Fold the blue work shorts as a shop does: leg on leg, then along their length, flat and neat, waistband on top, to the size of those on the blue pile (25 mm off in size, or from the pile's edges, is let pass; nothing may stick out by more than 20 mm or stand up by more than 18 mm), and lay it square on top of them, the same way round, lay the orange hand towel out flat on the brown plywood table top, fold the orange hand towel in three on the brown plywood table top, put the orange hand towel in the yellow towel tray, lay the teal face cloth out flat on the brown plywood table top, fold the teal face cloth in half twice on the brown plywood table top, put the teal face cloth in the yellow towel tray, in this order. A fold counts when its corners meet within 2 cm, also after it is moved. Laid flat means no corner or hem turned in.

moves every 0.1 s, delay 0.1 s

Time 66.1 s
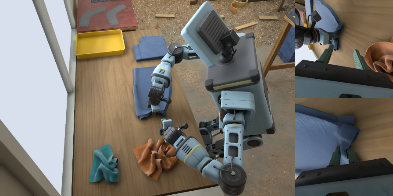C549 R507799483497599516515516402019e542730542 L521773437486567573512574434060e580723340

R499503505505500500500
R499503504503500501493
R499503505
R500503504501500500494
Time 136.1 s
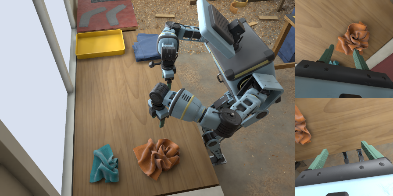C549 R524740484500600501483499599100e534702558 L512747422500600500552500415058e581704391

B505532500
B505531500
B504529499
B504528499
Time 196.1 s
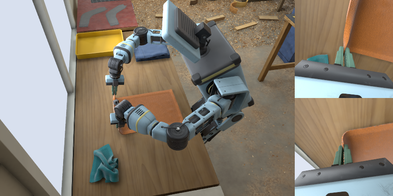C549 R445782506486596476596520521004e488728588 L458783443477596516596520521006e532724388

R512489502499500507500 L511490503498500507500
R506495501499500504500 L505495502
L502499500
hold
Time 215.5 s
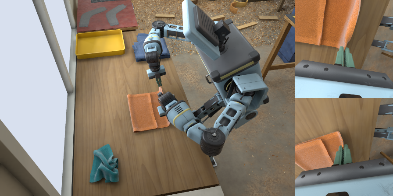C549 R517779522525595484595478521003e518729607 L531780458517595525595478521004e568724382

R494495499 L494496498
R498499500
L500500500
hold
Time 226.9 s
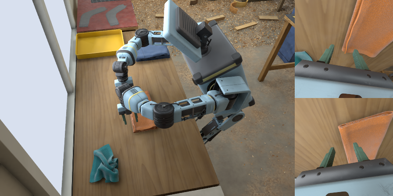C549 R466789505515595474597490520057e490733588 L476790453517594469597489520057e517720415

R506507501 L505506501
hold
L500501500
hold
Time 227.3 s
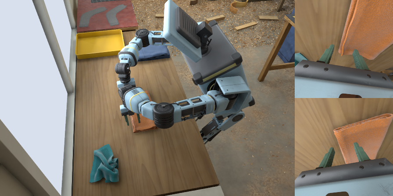C549 R468792505515595474597490520058e491734590 L478793453517593468597489520057e517720415

hold
hold
L497499494501500501500
L493498487502500502500
L490497481503500504500
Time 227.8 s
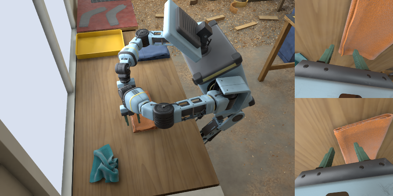C549 R468792505516595474597490520058e491734590 L478793453516594469597490520057e518720414

L489497478504500505500
L490498481504500505500
L492500486504500505500
L496505494503500504500
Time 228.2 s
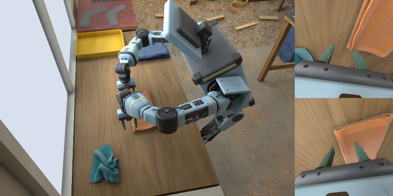C549 R468792505515595474597490520058e491734590 L474791444510596474598495519057e521719406

L498510498502500502500
L499513499
L500512499
L501508500
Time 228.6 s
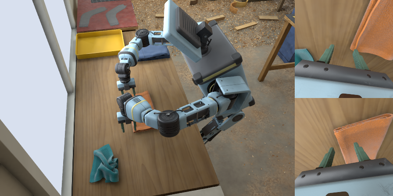C549 R468792505515595474597490520058e491734590 L472795442507597477598498519057e522721404

hold
hold
hold
L500501500
L500503499
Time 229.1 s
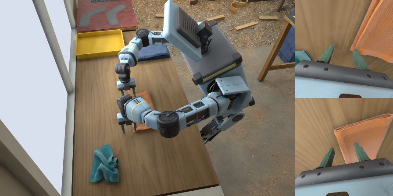C549 R468792505515595474597490520058e491734590 L472797442507597477598498519057e522722404

L500505499
L500505499
L500505499
L500505499
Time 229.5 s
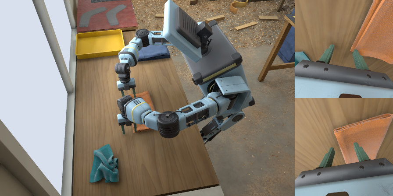C549 R468792505515595474597490520058e491734590 L473799442507597477598498519057e522723404

L500505498
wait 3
L500505498
hold
hold
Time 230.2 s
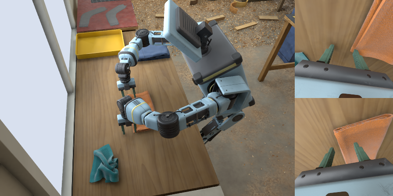C549 R468792505515595474597490520058e491734590 L473799442507597478598497519057e522724404

L500495499
L500490499499500502500
L500486499
L500484501498500501500
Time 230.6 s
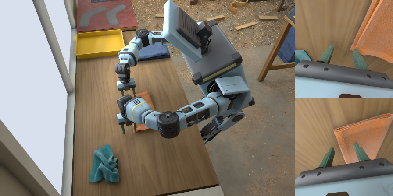C549 R468792505516595474597489520058e491734590 L473796442506597477598498520057e523723403

L502489506497500498500
L505496511496500496500
L509501516496500494500
L512502521496500494500
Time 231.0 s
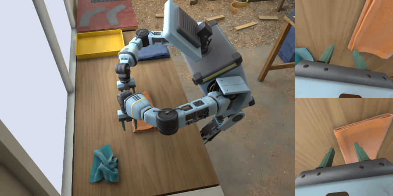C549 R468792505515595474597490520058e491734590 L474793445510596473598496520057e521720406

L511503521496501496500
L509503518497501497500
L505502510
hold
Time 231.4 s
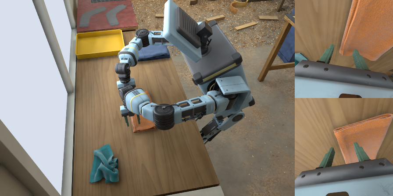C549 R468792505515595474597490520058e491734590 L478794453515593468598491519057e518721414

hold
hold
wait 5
R500504500499500501500 L500504500
R499509500 L500507501
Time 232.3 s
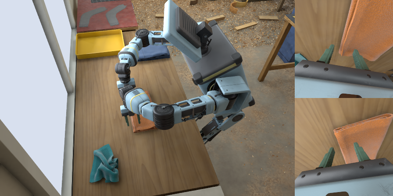C549 R468792505515595474597490520058e491734590 L478794453515593468598491519057e518722414

R499511500499501501500 L500509501500499501500
R499509499499501502500 L499508501
R500506499
L500501500
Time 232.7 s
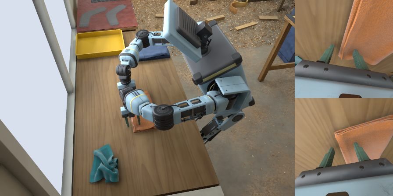C549 R468796505513595472598492519058e491736590 L478797454515594468598492520057e517723415

hold
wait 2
R500502500 L500502500
R501503500 L501503499
R501503499 L501504499
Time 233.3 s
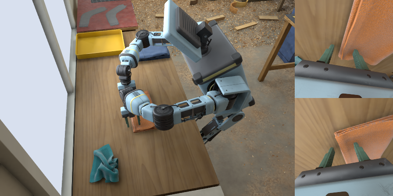C549 R468797505513595472598493519058e491737590 L478798453515594468598492520057e517724415

R500503499 L501504498
R500504499 L500504498
R501504499 L500505498
hold
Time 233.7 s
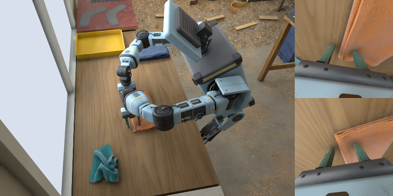C549 R468798505513595472598492519059e492738590 L479799453515594468598492520057e518724414

R500503499
hold
hold
hold
R501503499500500500491 L501504499500501501493
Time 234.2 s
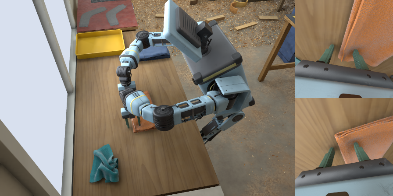C549 R468798505513595472598492519058e492738590 L479799453515594468598491520057e518725414

R503502500 L503503499
R505502500500500499486 L504503499499500501491
R505503500 L505504499499500500500
R504503501500500499492 L504503500500500499491
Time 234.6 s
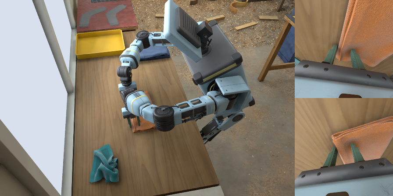C549 R470798504514595472598491519041e492738590 L480799453514594468598492520041e518724414

R505503501501500498500 L505504500500500498500
R504503501501500497490 L505504500500500498491
R505503501501500497500 L506503500501500497500
R504503501501500497492 L505504500501500496492
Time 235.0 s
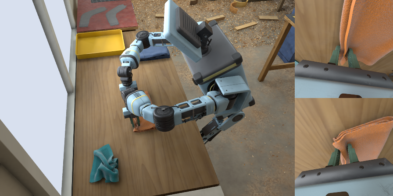C549 R472798505518595473597488519024e492738590 L482799454517593468597489519024e518725414

R505503501501500495500 L505504500501500495500
R504503502501500495491 L504503500501500496491
R505503502 L505503500
R505503501501500499493 L505503500500499499493
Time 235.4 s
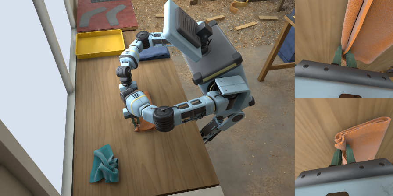C549 R473798505523594474596482519014e492739589 L484799454523593470597482519013e518725414

R503503501501500500493 L503503500500499499493
R502504500500500500494 L502503499500500499494
R501504500500500500494 L501503499500500500494
R501503500500500499494 L501504499500500500494
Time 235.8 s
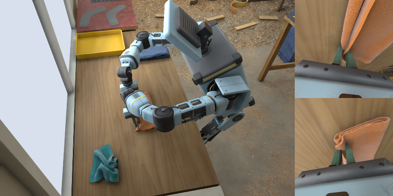C549 R474798505523594474596482519013e492739590 L485799454524593470596482519012e518726413

hold
hold
hold
R503498501501499502500 L503498499499500501500
R505490501500499503500 L505491500498500502500
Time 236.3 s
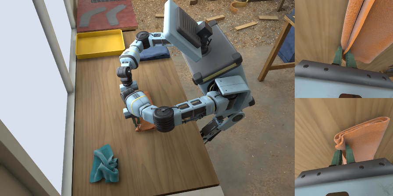C549 R474798505524594474596481519013e492739590 L485799454523593470596482519012e518726413

R508481502500500504500 L508482501499500503500
R511475503500500504500 L511476502499500503500
R514473503499500503500 L514472503499500503500
R514473504499500503500 L515473503499500503500
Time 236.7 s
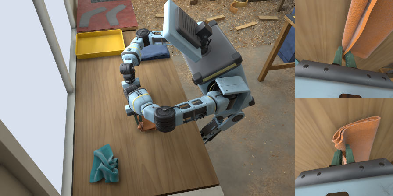C549 R478791506518595474597486519012e492735593 L488792455519593469597486519011e519721410

R513473503500500503500 L513472503499500503500
R511472502500499503500 L511472502499500502500
R508472502 L508472502500500502500
R505471502500500501500 L506472501e504480498
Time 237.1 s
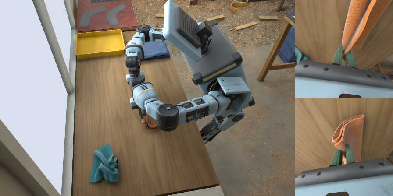C549 R483779507514595474598491520012e493729597 L493779456515593468598491519011e521714407

R504470501e500491502 L504470501499500501500e505471501
R504470501500500501500e500483501 L504470501499499501500e506471502
R503471501500500501500e500479501 L503470501e506477500
R502470500499500502500 L502470500500500501500e507475502
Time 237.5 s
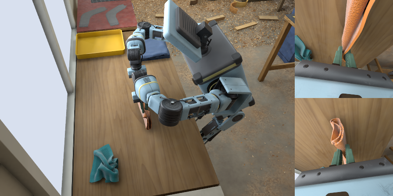C549 R486766508512596473598493520012e493723598 L496767457513594467598493520011e523703407

R501476500 L501476500e507476503
R500482500 L501482500e505483503
R500491500 L500490500e503491501
R500498500
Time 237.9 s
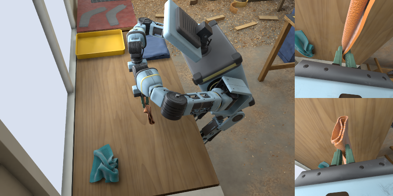C549 R486755508511596472598495520012e493717598 L496756457512594467598494520011e526694408

hold
hold
hold
hold
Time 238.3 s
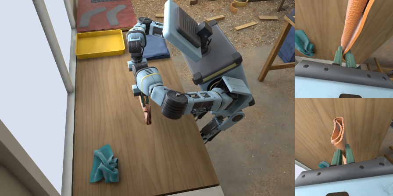C549 R486754508511596473598495520012e493716598 L496755457512594467598494520011e526693408

hold
L500500500500500501500
hold
L500500500
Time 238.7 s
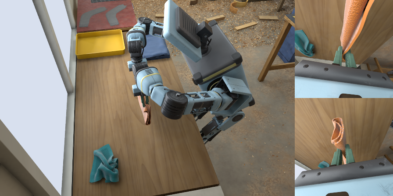C549 R486755508511596472598495520012e493716598 L496755457512594467598495520011e527693408

hold
hold
hold
hold
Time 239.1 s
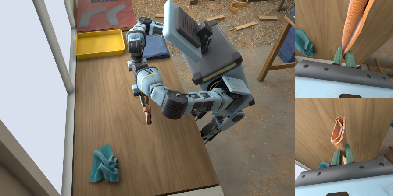C549 R486755508511596473598495520012e493716598 L496755457511594467598495520011e527693408

hold
hold
hold
hold
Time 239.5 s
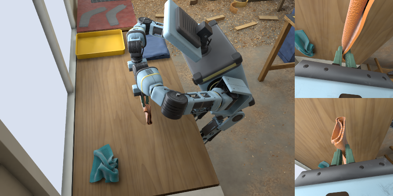C549 R486755508511596472598495520012e493716598 L496755457511594467598495520011e527693408

hold
hold
hold
hold
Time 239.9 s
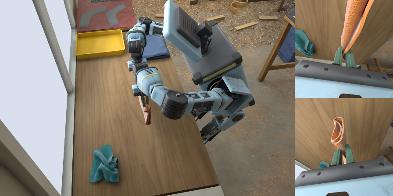C549 R486755508511596472598495520012e493716598 L496755457511594467598495520011e527693408

hold
hold
hold
hold
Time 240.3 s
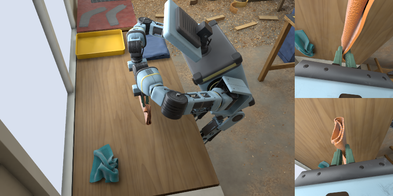C549 R486755508511596472598495520012e493716598 L496755457511594467598495520011e527693408

hold
hold
hold
R499496496500503500500 L493496495500503500500
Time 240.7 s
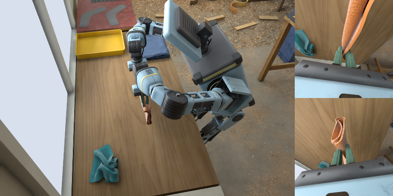C549 R486755508511596473598495520012e493716598 L496755457511594467598495520011e527693408

R498492491500507500500 L485492489500507500500
R496488485500510501500 L477489482500510500500
R495486481500513501500 L471487478499513501500
R496487479500515500500 L469486478499515501500
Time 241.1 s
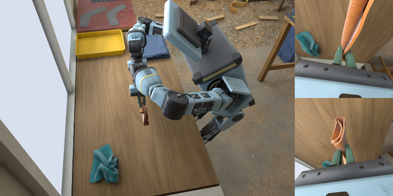C549 R485751504508596472599495510012e492714594 L490752452509594467599495511011e527693407

R496488479500515500500 L469487479499516500500
R496491479500515500500 L470490480500515500500
R496492478500515500500 L470493481500515501500
R498495477500515500500 L471495481499515501500
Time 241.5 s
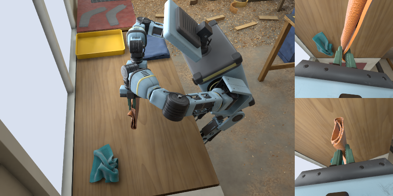C549 R483746495501596470599495488011e490710586 L477747443501594465599495488011e528693405

R498497477500515500495 L472496482499515500500
R498497476500515499495 L472497484499515500500
R498497476500515499495 L472497484499515500500e498501503
R499498475500515500500 L473498485499515500500e499500503
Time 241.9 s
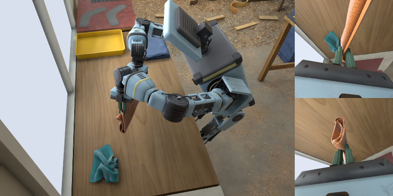C549 R482744484495595471594494466009e489706576 L465745436493594466594494466010e527695405

R499499475500515500500 L474498486500515500500
R500499475500515499500 L476498487499515500500
R500500474500515499500e504490474 L477499487499516500500
R500500474500515499500 L477500488499516500500
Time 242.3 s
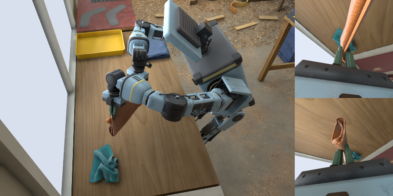C549 R482743473489595472584493446009e490703564 L453744430487594468584493446010e526695407

R501500474499515499500 L479500489499515500500
R501500473499515499500 L480499490499515500500
R501500473500515499500 L480500491499515500500
R502500472500515499500 L481500491498515500500
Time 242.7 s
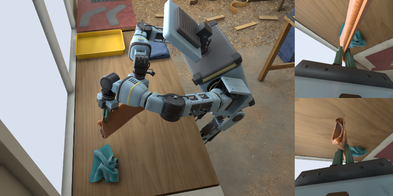C549 R481743461484595474569492428009e492700552 L445744425481594471569492428009e524698408

R502501472499515499500 L483500492498515500500
R502501477499512499500 L486500494499512501500
R503501484500508499500 L490500496499509501500
R503500492500505499500
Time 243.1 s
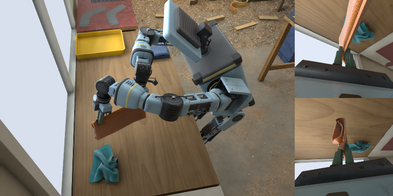C549 R481743449479595476553490416009e496699539 L438744422476593473553490416009e523700410

L497500500
hold
hold
hold
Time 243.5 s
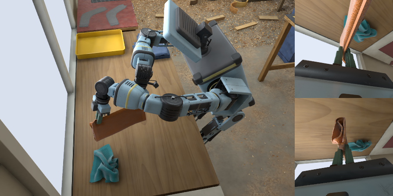C549 R481743447478595477549490413009e497699536 L437744421475593474549489414009e523700410

R503501501
hold
hold
hold
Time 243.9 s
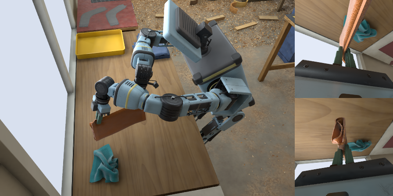C549 R481743447478595477549490413009e497699536 L437744421475593474549489414009e523700410

hold
hold
hold
hold
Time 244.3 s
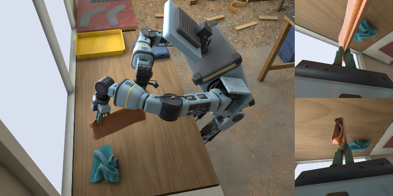C549 R481744447478595477549490413009e497699536 L437744421475593474549489414009e523700410

hold
hold
hold
hold
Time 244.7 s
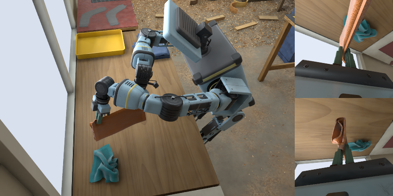C549 R481744447478595477549490413009e497699536 L437744421475593474549489414009e523700410

hold
hold
hold
hold
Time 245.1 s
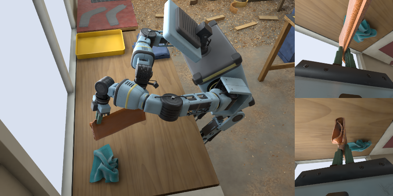C549 R481744447478595477549490413009e497699536 L437744421475593474549489414009e523700410

hold
hold
hold
hold
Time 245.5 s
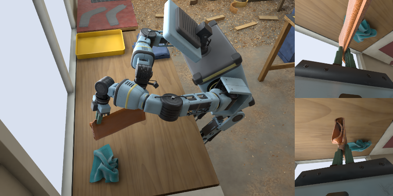C549 R481744447478595477549490413009e497699536 L437744421475593474549489414009e523700410

hold
hold
hold
hold
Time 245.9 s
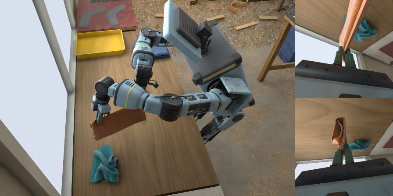C549 R481744447478595477549490413009e497699536 L437744421475593474549489414009e523700410

hold
hold
hold
hold
